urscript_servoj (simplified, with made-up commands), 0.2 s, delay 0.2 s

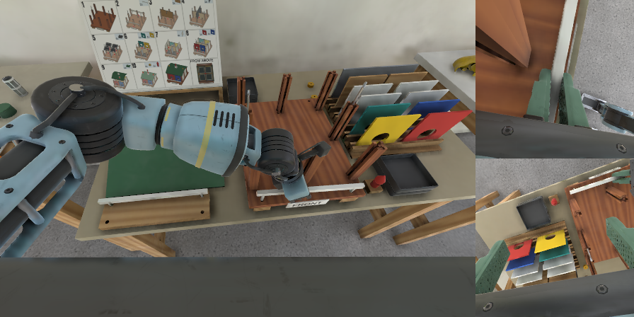R joints 21 129 30 98 133 -104 25, 379 -399 1250, 0 0 -100, 0 100 0, 110. L joints 109 -1 -108 90 -102 43 12, 414 -174 820, 4 -48 -87, -99 -10 1, 11. Torso joints 416. Base. Head 0 56. Camera 180 -1 1311, 57 0 -82, 0 -100 0
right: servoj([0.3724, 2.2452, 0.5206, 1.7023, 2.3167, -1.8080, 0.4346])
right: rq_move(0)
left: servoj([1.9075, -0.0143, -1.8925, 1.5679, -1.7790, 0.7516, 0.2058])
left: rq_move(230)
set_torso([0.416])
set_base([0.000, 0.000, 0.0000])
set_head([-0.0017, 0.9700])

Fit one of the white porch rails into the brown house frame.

right: servoj([0.3686, 2.2472, 0.5214, 1.6972, 2.3167, -1.8080, 0.4316])
left: servoj([1.8789, -0.0129, -1.9079, 1.5512, -1.8004, 0.7287, 0.2029])
left: rq_move(254)
set_base([0.000, 0.000, 0.0001])
